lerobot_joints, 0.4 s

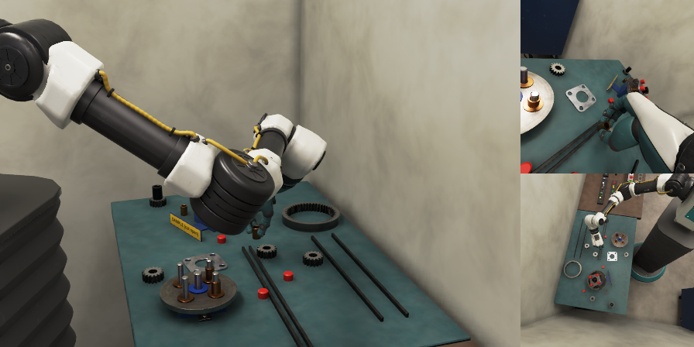R joints 2 55 94 88 -70 -58, 407 -413 942, 3 4 -100, 55 83 5, 9, tips 15 35 124, 23 59 125, 5 58 125, -10 42 56, -22 41 51. Torso joints 459. Base. Camera -802 -680 1491, 92 20 -33, 21 -98 -1
{"j1.pos": 1.7, "j2.pos": 55.2, "j3.pos": 94.1, "j4.pos": 87.9, "j5.pos": -70.4, "j6.pos": -57.9, "grip.pos": 10, "thumb_x.pos": 14.9, "thumb_y.pos": 34.6, "thumb_z.pos": 123.8, "index_x.pos": 23.4, "index_y.pos": 59.2, "index_z.pos": 125.2, "middle_x.pos": 5.1, "middle_y.pos": 58.2, "middle_z.pos": 124.8, "ring_x.pos": -10.2, "ring_y.pos": 42.4, "ring_z.pos": 55.8, "little_x.pos": -21.8, "little_y.pos": 41.4, "little_z.pos": 50.7, "t1.pos": 458.6, "forward.pos": 0.0, "left.pos": 0.0, "turn_left.pos": 0.0}

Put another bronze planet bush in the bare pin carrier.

{"j1.pos": 0.8, "j2.pos": 56.4, "j3.pos": 97.8, "j4.pos": 93.8, "j5.pos": -80.3, "j6.pos": -70.1, "grip.pos": 0, "thumb_x.pos": 16.1, "thumb_y.pos": 52.5, "thumb_z.pos": 117.5, "index_x.pos": 22.2, "index_y.pos": 50.8, "index_z.pos": 122.2, "middle_x.pos": 5.2, "middle_y.pos": 49.3, "middle_z.pos": 120.4, "ring_x.pos": -10.4, "ring_y.pos": 42.5, "ring_z.pos": 55.8, "little_x.pos": -21.3, "little_y.pos": 41.2, "little_z.pos": 50.8, "t1.pos": 458.6, "forward.pos": 0.0, "left.pos": -0.1, "turn_left.pos": 0.0}
